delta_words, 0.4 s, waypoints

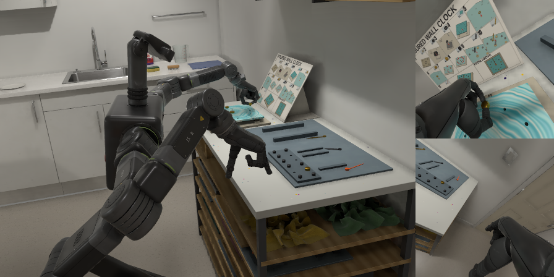R 77 459 940, 0 100 0, 100 0 9, 65, tips 15 -9 124, 15 99 126, 7 44 74, -10 40 66, -21 39 60. L 172 575 1939, 0 100 -1, -89 -1 -45, 6, tips 17 -32 106, 18 -61 108, 6 -45 63, -10 -43 56, -22 -42 51. Base. Camera 645, -3 36 93, 100 7 0

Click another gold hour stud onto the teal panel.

R right 0 tipaway 0 close 1t500500500i500504499m500500499r500500499l500500500 L left 2 down 16 away 19 ccw 1 close 6t500494497i502509495m500500500r500500500l500500500 B500500500
